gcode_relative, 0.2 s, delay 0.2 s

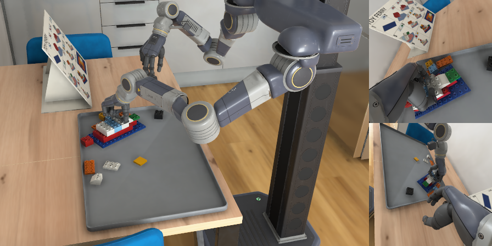R 382 -290 141, 0 0 -100, 70 71 0, 36, tips 15 21 124, 23 73 126, 6 72 126, -10 40 66, -21 39 60. L 546 -115 46, 0 0 -100, -52 86 0, 8, tips 17 -31 106, 18 -65 108, 6 -43 74, -10 -40 66, -21 -39 60. Base. Camera 663 1242 907, -21 -81 -54, -97 24 2

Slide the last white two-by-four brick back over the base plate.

T1 G91 G1 X0.0 Y0.0 Z0.0 A0.0 B0.0 C0.0 S36.3
T2 G91 G1 X-7.1 Y17.0 Z-0.1 A-0.1 B0.2 C-5.6 S10.0
T2 M100 (thumb) 1.1 1.2 0.0
